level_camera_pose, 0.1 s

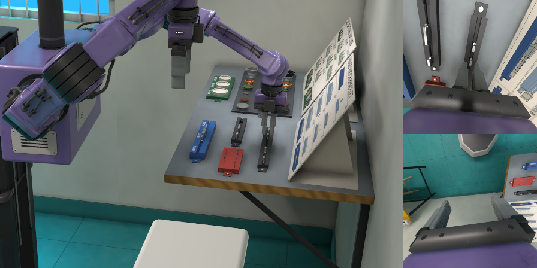R -28 476 1396, 0 100 0, 8 0 100, 94. L 235 820 1908, 0 100 0, 99 0 -16, 14. Base. Camera 868, 1 40 91, 100 -3 0
R493619599500600500508500600094 L559705727500600500599500484014 B500500500

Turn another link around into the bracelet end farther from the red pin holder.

L559707727500600500599500484014
